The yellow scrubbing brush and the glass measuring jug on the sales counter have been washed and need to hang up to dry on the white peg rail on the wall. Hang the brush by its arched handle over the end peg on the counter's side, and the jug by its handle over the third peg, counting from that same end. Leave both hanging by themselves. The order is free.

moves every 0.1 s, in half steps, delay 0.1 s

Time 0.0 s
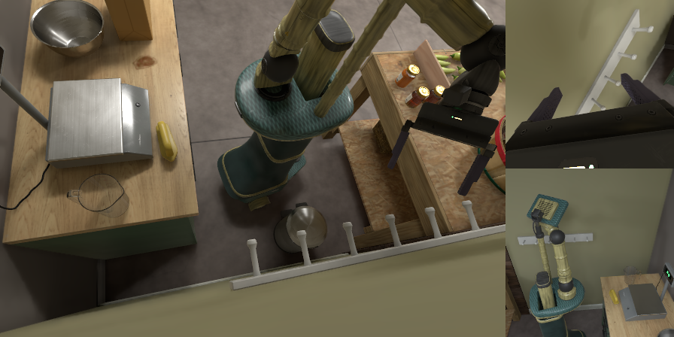C567 R595606290478560423423538551110e556573393

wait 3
Re494500494
hold
Re491500492
hold
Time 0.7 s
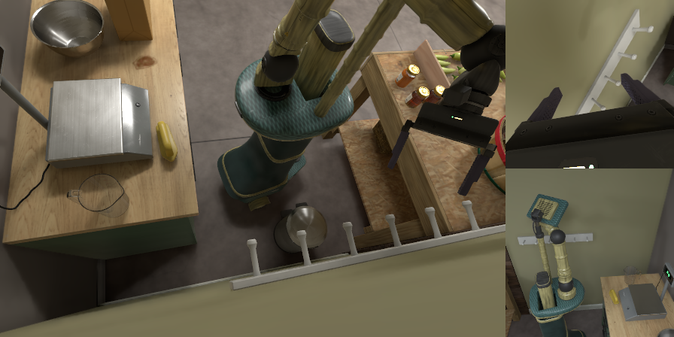C567 R595606290478560423423538552110e555573393

Re491502492
hold
Re489502491
hold
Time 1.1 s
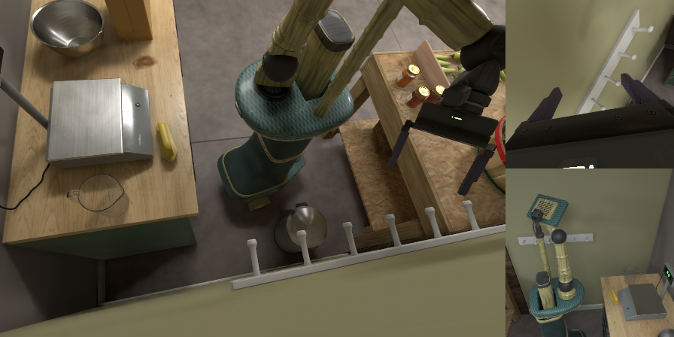C567 R595606290478561423423538552110e554573391

R486508507504498501500e488498507
R465526520509494504500
R461528523509494504500
R480514516
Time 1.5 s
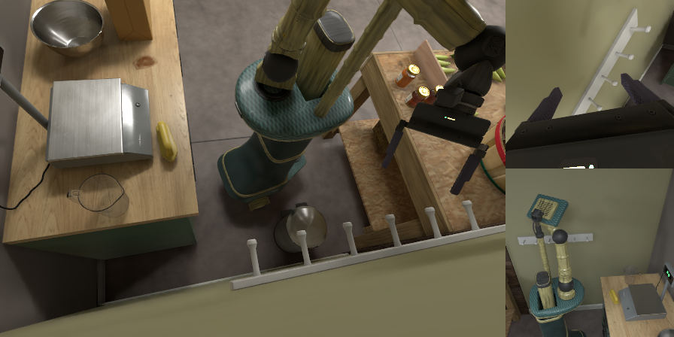C567 R592609291479563425421535551110e551573394

Re494498501
hold
Re489502488
hold
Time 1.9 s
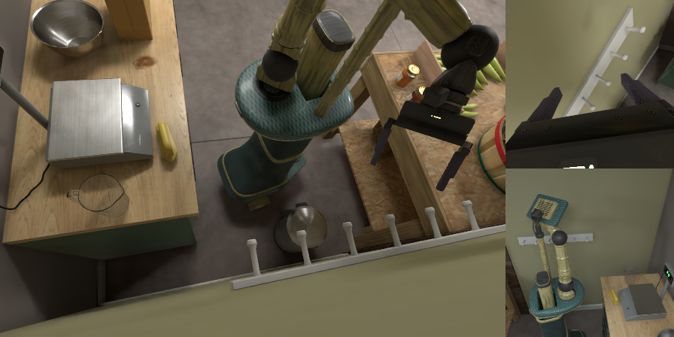C567 R589611293480564426420533551110e551572397

Re487502487
Re480502482
Re478502479
Re478504476
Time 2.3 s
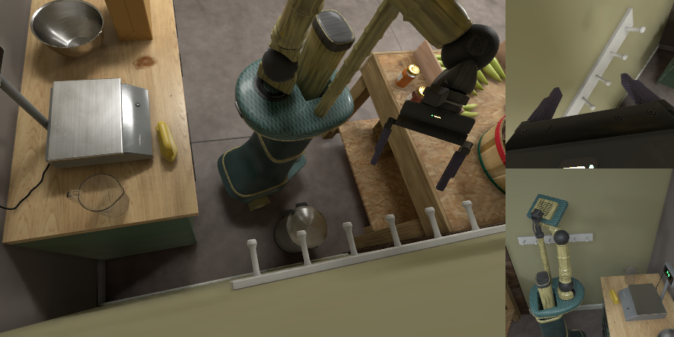C567 R590611293480564426420533551110e548572394

Re472506470
Re470508466
Re469510463
Re468514458
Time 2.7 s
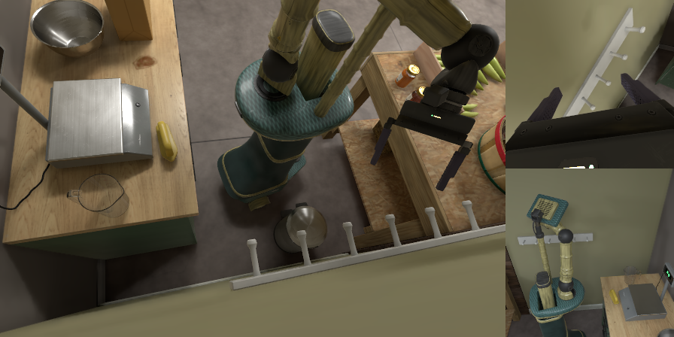C567 R590611293480564426421533551110e542574388

R493504503502498501495e461516458
R469524518509494504500e436520463
R443542532517492506500e418520480
R426554540519488508496e409522493
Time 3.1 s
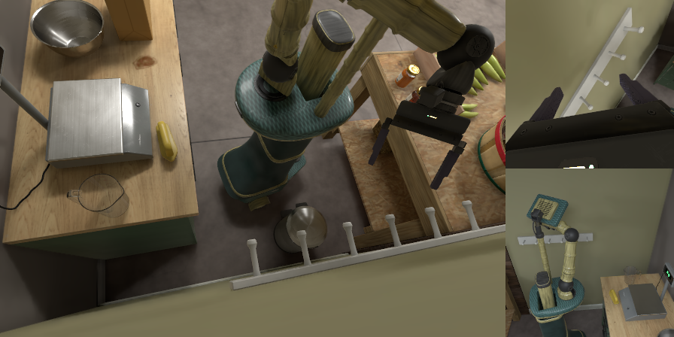C567 R587613295480566428419531550105e532577379

R419562548523486508500
R412568550527486510497
R410570551527486510500
R411570552528486509496
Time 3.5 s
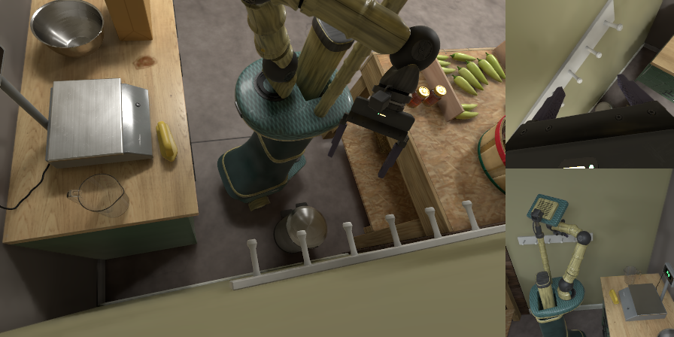C567 R570626304482576438413518546098e511583379

R411570552528486509500
R411570552527484510497e411556512
R411568552527484510500e416558515
R411568552527486510497e424558522
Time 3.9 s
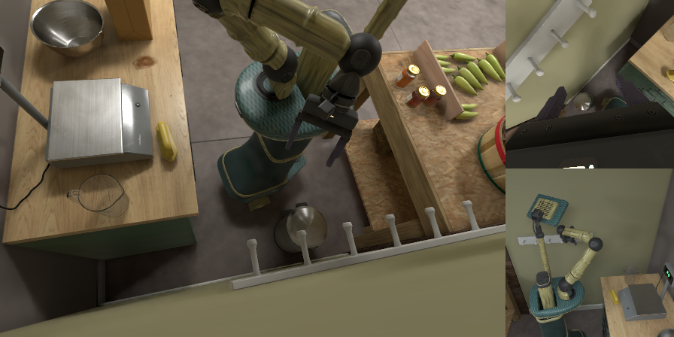C567 R550641315483586451407503538091e491594381

R411568552527486510500e429558528
R411566552527486510496e433558530
R411566552527486510500e437560535
R411566552527486510497e442562538
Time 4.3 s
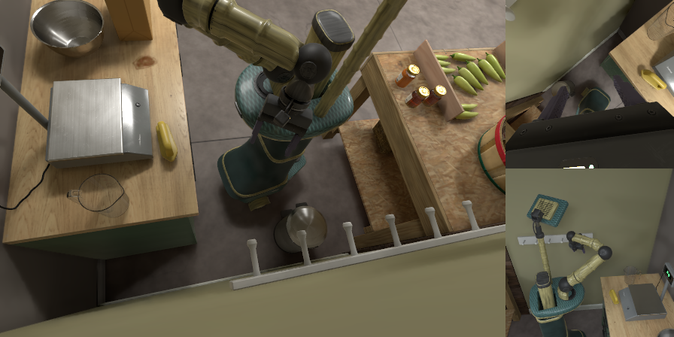C567 R531656327481592467404490526084e475607387

R411566552525486509500
R412564550525486509497e462540561
R411564552527486510500e475526567
R411564552527486510496
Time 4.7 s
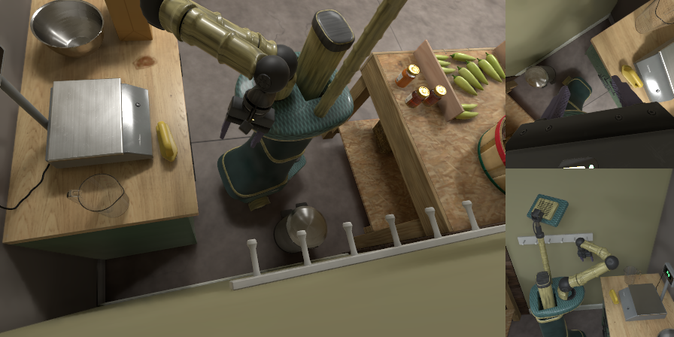C567 R511671338478596483403480513078e464619398

R410564551525484509500e485526564
R408564550525484509497e487522563
R411562552524486511500e487530553
R411562552524486511497e490530548
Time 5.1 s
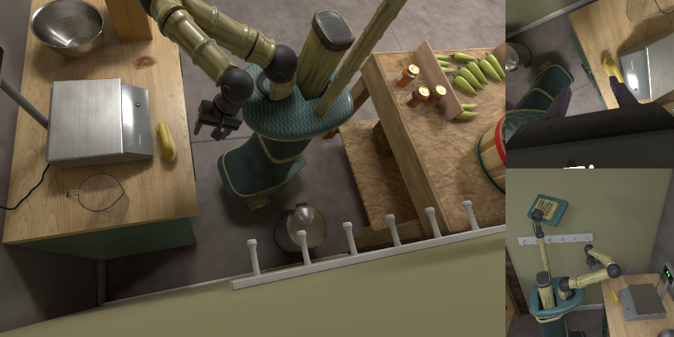C567 R491685349472596499404472497071e460626412

R409562548524484511500e499512545
R409562548525484509496e504502538
R410562551527486510500
R415564547524488511500
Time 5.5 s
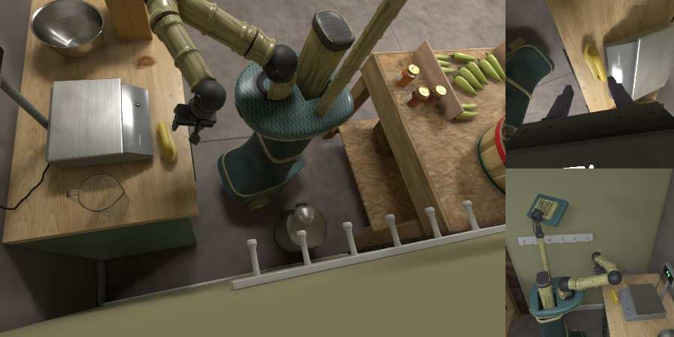C567 R471699360465593513407468480064e458630422

R427570536518488509500
R447568527513492506500e485548509
R470556514505496503500e486548503
R485538505501498503500
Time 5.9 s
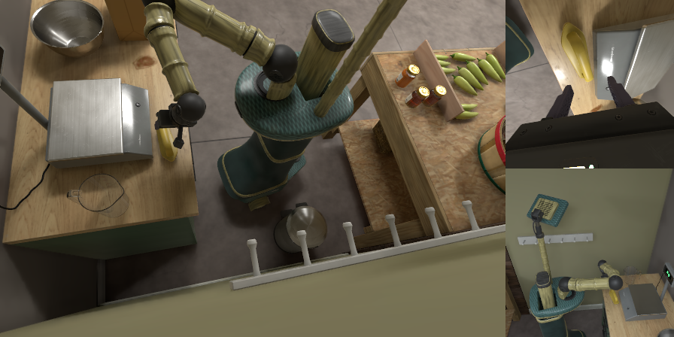C567 R456714369458588524411467468064e456638426

hold
R501502498
hold
hold
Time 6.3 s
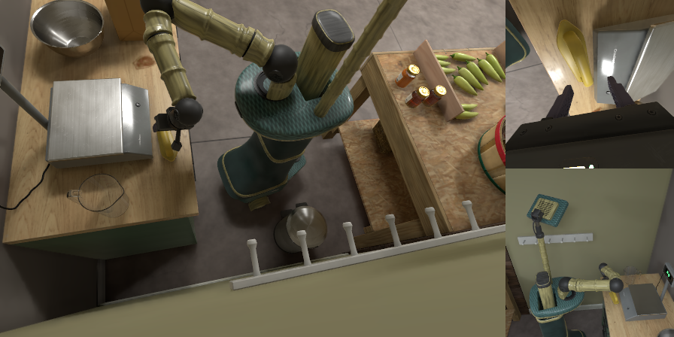C567 R454719370457587524412466467064e455642426

R495524504
R488550507500500500495
R483560508
R483554508500500500492e491544506
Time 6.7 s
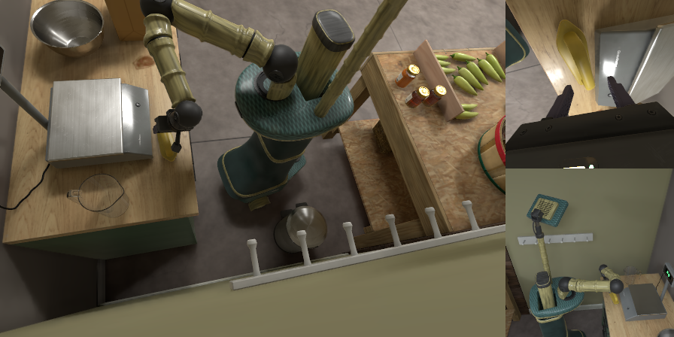C567 R453724371457587524412466467060e454645426

R485546509e493540510
R487536508e496530509
R491520506
hold
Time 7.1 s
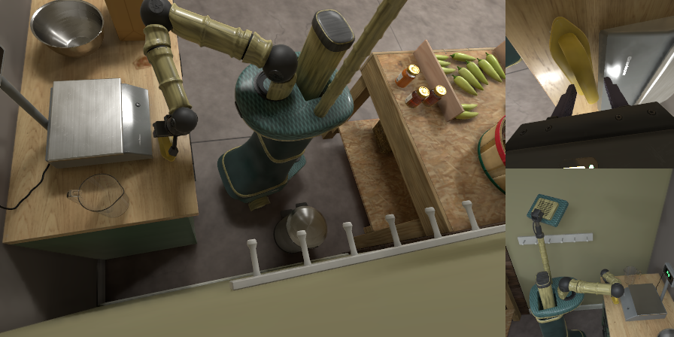C567 R449735373457587524412466467052e452654428

R500500500
R501500498500500500494
hold
hold
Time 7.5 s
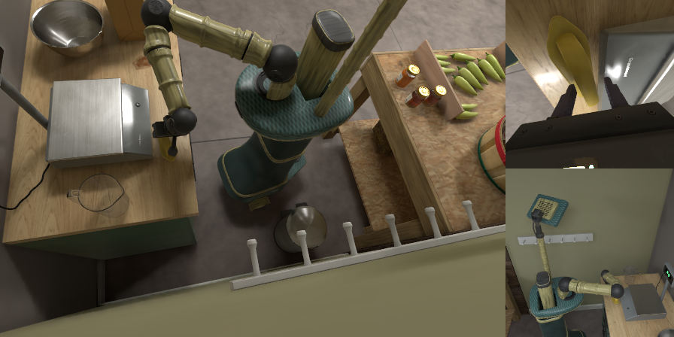C567 R449735373457587524412466467047e452654428

hold
R500498500500500500493
hold
R500500500500500500493
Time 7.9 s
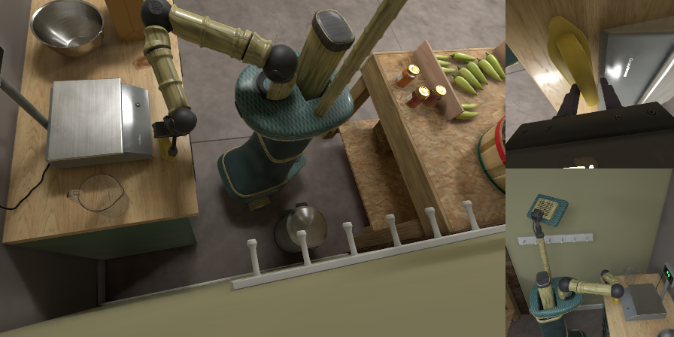C567 R449735373457587524412466467039e452654428

hold
R502500501500500500493
hold
R500498500500500500493
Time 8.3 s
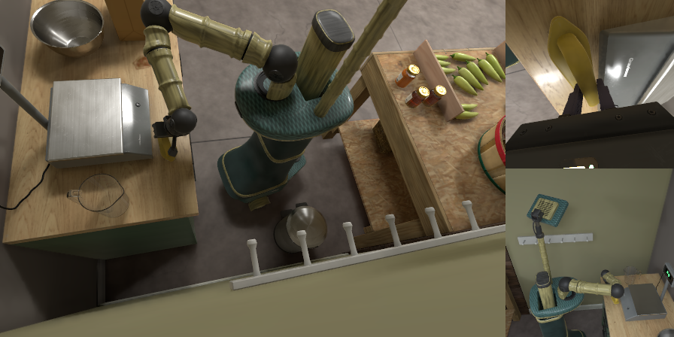C567 R449735373457587524412466467027e452654428

hold
R500498500500500500493
R500500500500500500504
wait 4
R502470501
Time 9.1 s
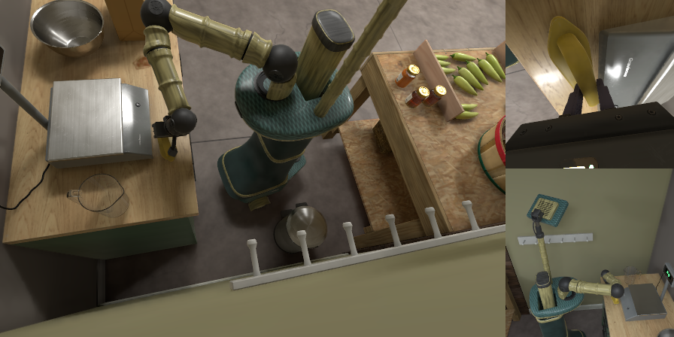C567 R448735373457587524412466467026e452654428

R502444501
R500438500e512456508
R500450500e510466511
R500470500e506480506
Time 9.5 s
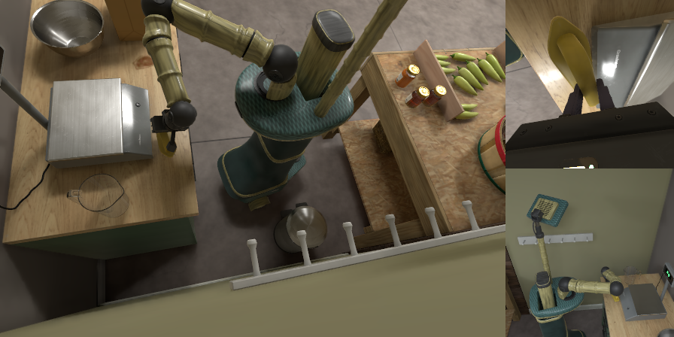C567 R449725373457587524412466467026e454647429

hold
R500498500
hold
R502496497
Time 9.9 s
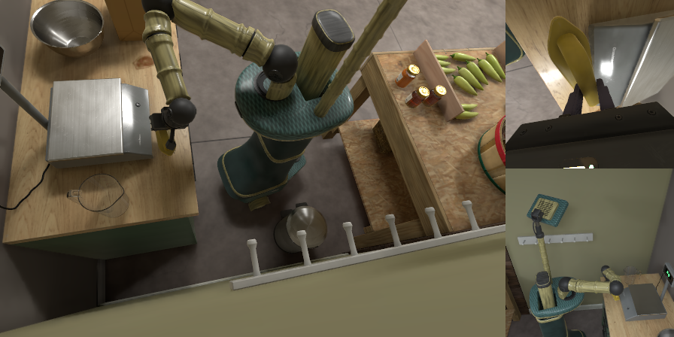C567 R449723373457587524412466467026e455645430

R516486479496490495500
R530472457495480490500
R541462441493474486500e501482479
R547456431491468485500e501486477
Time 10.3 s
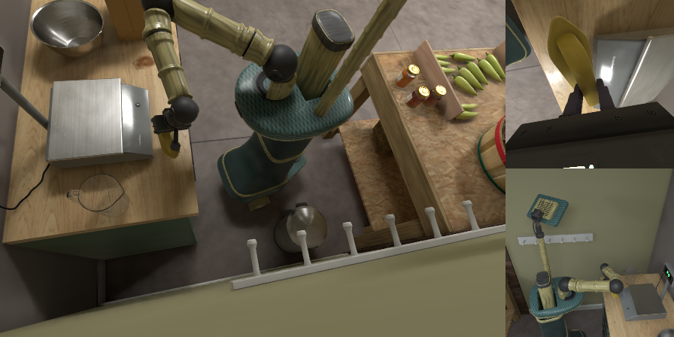C567 R453719367460590518414469460026e455642428

R551454428489466483500e501484477
R551452428489466483500e501484472
R551452428489468483500e500488471
R553452430489468483500e499492468
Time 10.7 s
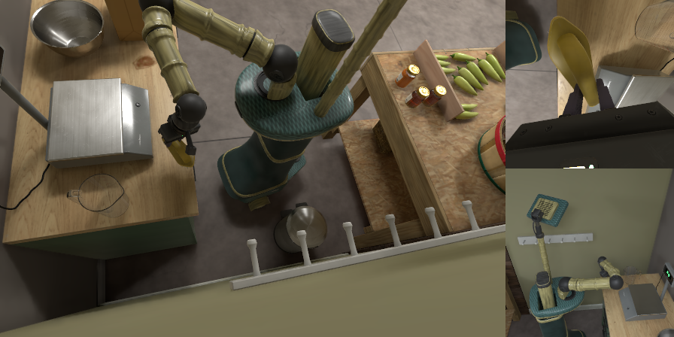C567 R464709351469595502423476441026e455639423

R554452428489466483500e498494466
R554452428489466483500e498498463
R553452430489468483500e497502460
R553452430489466483500e498504456
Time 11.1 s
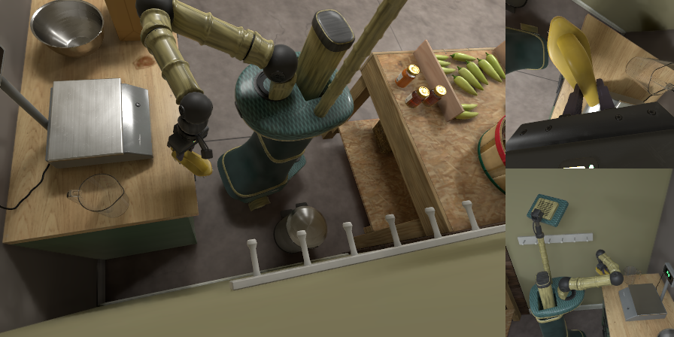C567 R476699335482598488437479425026e455637415

R553452430491466485500e497506450
R556450429491466485500e498508444
R555452431489468483500
R555452431489468483500
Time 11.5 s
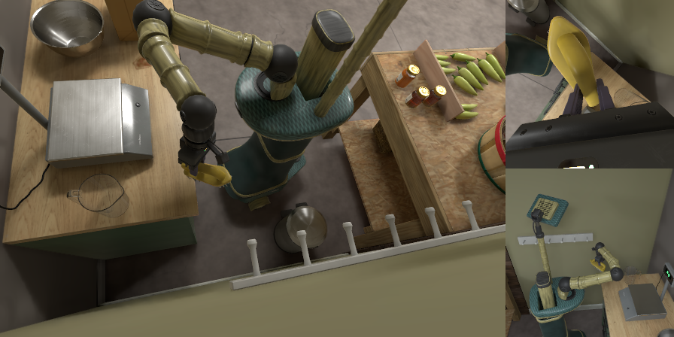C567 R487688320498598479456480413026e454638404

R554450432489466483500
R555450431489466483500
R556450429489468483500e510516430
R555450431489468483500e514518423
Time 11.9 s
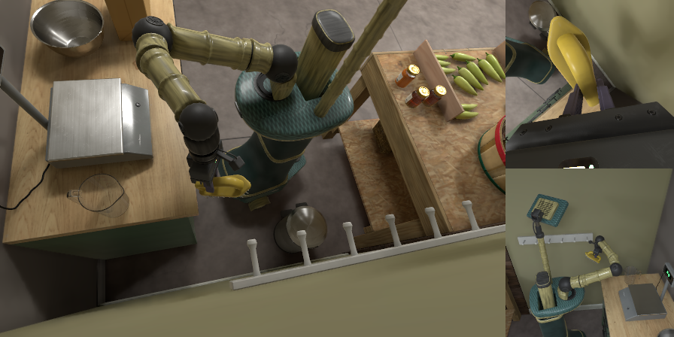C567 R499677305516595473476478406026e456640390

R551456426491470485500
R546462422493476488500
R535476432495484492500
R520488447
